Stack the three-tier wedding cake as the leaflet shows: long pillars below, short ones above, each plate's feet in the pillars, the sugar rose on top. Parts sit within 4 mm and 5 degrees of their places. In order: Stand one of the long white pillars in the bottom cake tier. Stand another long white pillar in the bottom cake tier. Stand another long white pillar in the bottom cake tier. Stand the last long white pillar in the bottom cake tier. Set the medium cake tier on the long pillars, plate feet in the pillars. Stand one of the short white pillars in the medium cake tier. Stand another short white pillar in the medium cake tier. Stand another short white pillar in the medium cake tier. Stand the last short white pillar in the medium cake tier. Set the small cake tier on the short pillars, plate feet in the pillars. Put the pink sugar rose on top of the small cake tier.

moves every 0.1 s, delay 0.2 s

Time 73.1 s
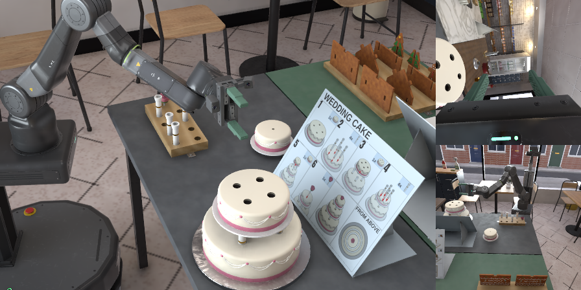C537 R514697531539495408497400504077e412664617

B520440500
R499499501 B520441500
B519444500
B517450500
B514457500
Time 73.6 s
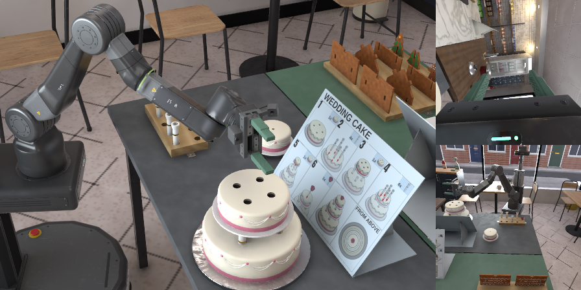C537 R528697497539495408497400504077e427664580

B511467500
B507478500
B503490500
hold
hold
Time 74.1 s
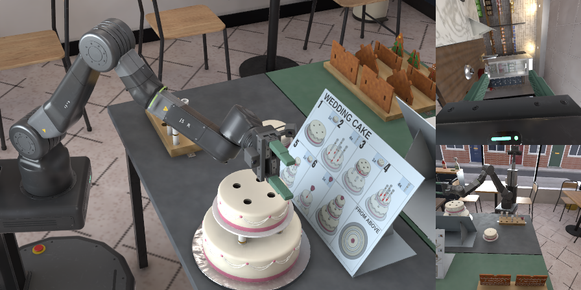C537 R535697481539495408497400504077e433664565

hold
hold
hold
hold
R496498507501500500465
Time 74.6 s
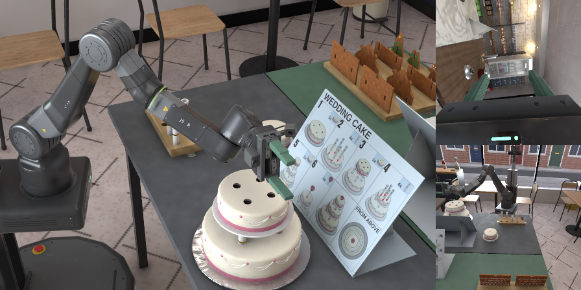C537 R534697482539495408497400504077e433664565

R492498515503499500500
R486501528507499501500
R481507538510498502500
R478512544513498503500
R477515546514498503500
R477516548515498503500
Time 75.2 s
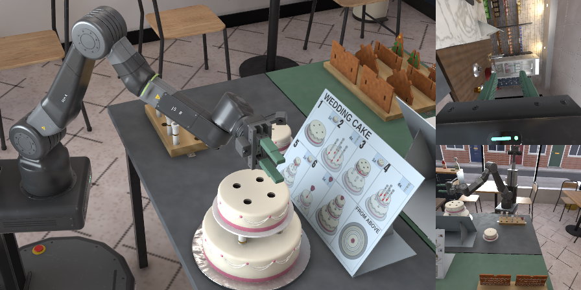C537 R528700495541507409499400492042e424656575

R477517548516498503500
R477518548517498502500
R477519548517498502500
R477519548518498502500
R478519548518497502500
